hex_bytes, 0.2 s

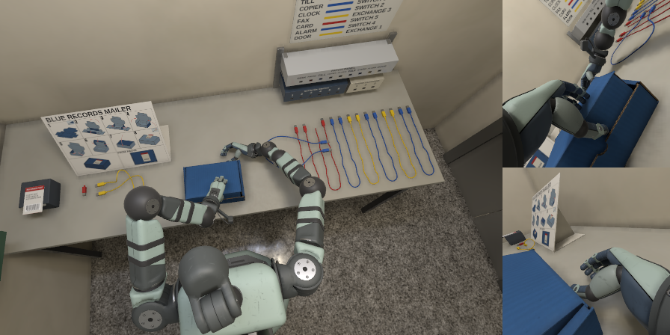R -117 1189 495, -74 47 -48, -54 1 84, 31, tips 13 18 104, 18 61 105, 3 61 105, -11 61 102. L -118 1128 330, 7 95 29, -20 30 -93, 56, tips 14 -3 104, 18 -72 105, 4 -72 105, -11 -66 102. Base. Camera 2084, 0 94 35, 100 0 0

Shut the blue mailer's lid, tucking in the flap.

80080080080080080095480080080080080080080080080080080080082087C7F064E7E87DB46E80080C8008007F08008007F48008017F1801800800800
